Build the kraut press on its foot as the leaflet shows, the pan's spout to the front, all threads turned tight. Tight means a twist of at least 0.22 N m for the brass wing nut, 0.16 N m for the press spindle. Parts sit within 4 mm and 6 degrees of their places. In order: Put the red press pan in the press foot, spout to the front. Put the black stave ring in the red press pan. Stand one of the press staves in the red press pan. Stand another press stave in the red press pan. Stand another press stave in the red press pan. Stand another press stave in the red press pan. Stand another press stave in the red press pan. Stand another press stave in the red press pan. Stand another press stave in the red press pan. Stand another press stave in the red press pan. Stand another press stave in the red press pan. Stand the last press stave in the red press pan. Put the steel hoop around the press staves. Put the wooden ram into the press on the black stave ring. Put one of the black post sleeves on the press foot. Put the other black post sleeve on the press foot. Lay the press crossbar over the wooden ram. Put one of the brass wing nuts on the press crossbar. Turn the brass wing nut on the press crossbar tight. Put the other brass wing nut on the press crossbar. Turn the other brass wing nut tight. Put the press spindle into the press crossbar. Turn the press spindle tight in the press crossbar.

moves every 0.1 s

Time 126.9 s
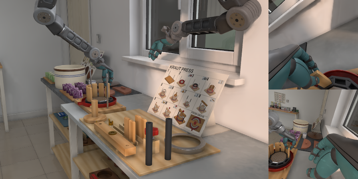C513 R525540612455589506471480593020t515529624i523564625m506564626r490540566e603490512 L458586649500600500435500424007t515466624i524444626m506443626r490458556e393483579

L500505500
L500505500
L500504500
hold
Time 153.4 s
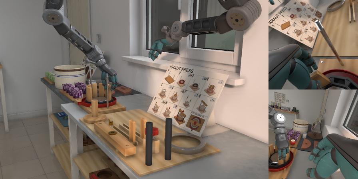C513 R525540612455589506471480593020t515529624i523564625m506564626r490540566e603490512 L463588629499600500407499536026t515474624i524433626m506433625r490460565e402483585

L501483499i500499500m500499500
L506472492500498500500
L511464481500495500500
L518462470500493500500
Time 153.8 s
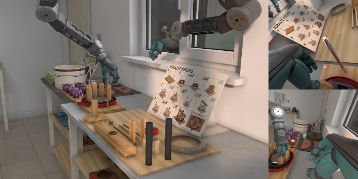C513 R525540612455589506471480593020t515529624i523564625m506564626r490540566e603490512 L465577625499600501406498533027t515474624i524432626m506432625r490460566e392479584

L522467463500492500500
L527476456499491499500
L528485453499490499500e487496492
L528493451500489499500
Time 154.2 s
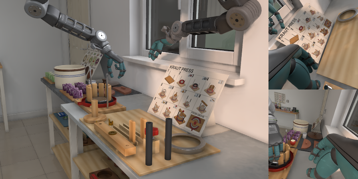C513 R525540612455589506471480593020t515529624i523564625m506564626r490540566e603490512 L476566608499600500402499520027t515474624i524432626m506432625r490460566e384475580

L528499450500489500500
L527505448499489500500
L526508449500489499500
L524509448500489499500
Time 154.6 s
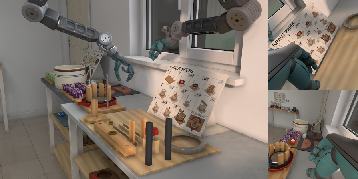C513 R525540612455589506471480593020t515529624i523564625m506564626r490540566e603490512 L487567587499600500400499505027t515474624i524432626m506432625r490460566e384482572

L522509447500489500500
L521509447500489500500
L519510447501489500500
L518510446501489500500
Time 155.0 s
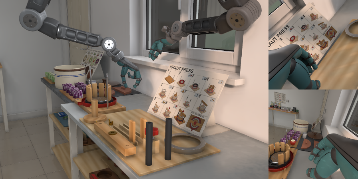C513 R525540612455589506471480593020t515529624i523564625m506564626r490540566e603490512 L496571564499600499401499489027t515474624i524432626m506432625r490460566e388493553

L516510446501489500500
L514509445501489500500
L513509444500490500500
L512509444500490500500
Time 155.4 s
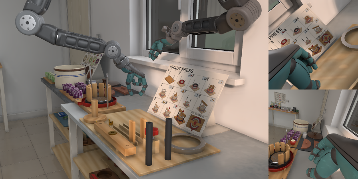C513 R525540612455589506471480593020t515529624i523564625m506564626r490540566e603490512 L503574541499600499404499473027t515474624i524432626m506432625r490460566e394498529

L511510445501489500500
L511509443501489499500
L510508444501490499500
L508508449501491500500
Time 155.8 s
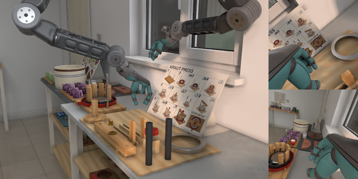C513 R525540612455589506471480593020t515529624i523564625m506564626r490540566e603490512 L508578518500600499409500458027t515474624i524432626m506432625r490460566e402494503

L507508455500492500500
L505510469500494500500
L502512484
L500509496
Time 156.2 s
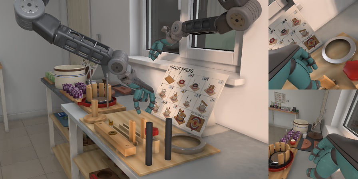C513 R525540612455589506471480593020t515529624i523564625m506564626r490540566e603490512 L510582504500600499413499450027t515474624i524432626m506432625r490460566e410489490

hold
L500501500
hold
hold
L500503501
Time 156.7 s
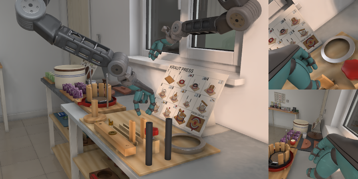C513 R525540612455589506471480593020t515529624i523564625m506564626r490540566e603490512 L510583504500600499413499450027t515474624i524432626m506432625r490460566e410489490

L499508500501500500500
L499514500
L499519500t500496500i500505500m500505500
L500517501i500506500
